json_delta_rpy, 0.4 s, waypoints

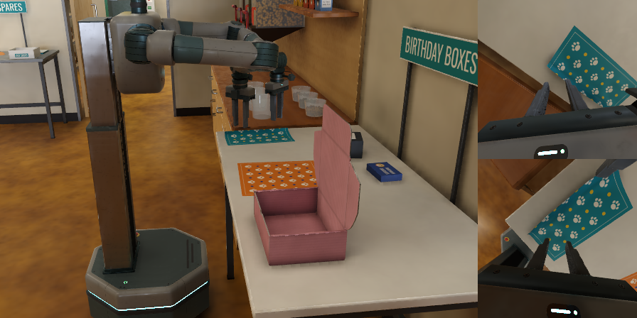R 451 45 874, 0 0 -100, 72 -70 0, 42. L 629 135 875, 0 -1 -100, -68 -73 0, 42. Base. Camera 242 -1934 1474, 9 93 -36, 99 -11 -1

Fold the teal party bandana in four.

{"right": {"position": {"x": 34.5, "y": -45.3, "z": 1.1}, "rotation": {"roll": -0.2, "pitch": 0.3, "yaw": 30.7}}, "left": {"position": {"x": -34.2, "y": -5.3, "z": 0.0}, "rotation": {"roll": 0.3, "pitch": 0.1, "yaw": -31.0}}}
